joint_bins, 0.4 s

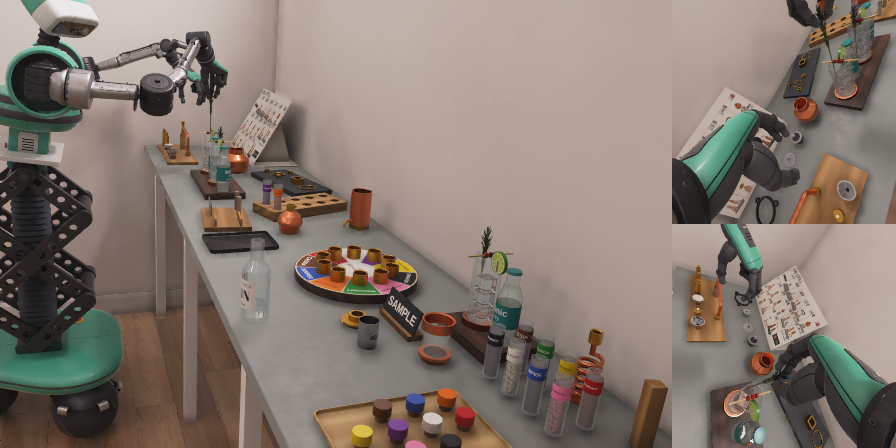R joints 91 10 -58 80 69 -78 12, 553 104 300, 4 6 -100, 62 78 7, 14, tips 15 32 124, 24 61 125, 6 61 125, -10 42 58, -22 42 52. L joints 66 75 -40 97 96 -75 -17, 520 359 243, 0 -1 -100, -82 57 -1, 52, tips 15 -13 124, 24 -80 125, 6 -80 125, -10 -40 66, -21 -39 59. Torso joints 237. Base. Camera 177 -2134 568, 35 89 -30, 94 -34 7

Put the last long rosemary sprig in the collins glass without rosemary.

111 133 119 138 117 140 130 1 128 128 128 128 128 128 128 128 128 128 128 128 128 128 128 128 128 128 128 128 128 128 138 128 128 128 128 128 128 128 128 128 128 128 128 128 128 128 128 128 128 128
